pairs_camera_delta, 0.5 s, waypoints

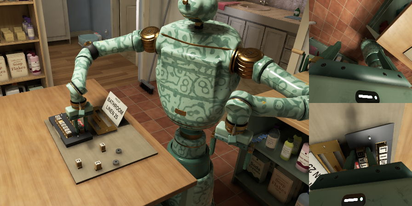R -338 119 1291, -4 87 49, -82 25 -51, 32. L 253 188 954, -4 87 49, -83 -31 47, 110. Base. Camera 799, 4 -87 -49

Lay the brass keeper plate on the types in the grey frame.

R: position x=+11 y=-40 z=+12 rotation rx=-0.3 ry=-0.2 rz=+0.1 | L: position x=+0 y=-1 z=+0 rotation rx=+0.0 ry=-0.1 rz=+0.0 | base forward=+0 left=+0 turn_left=+0.1
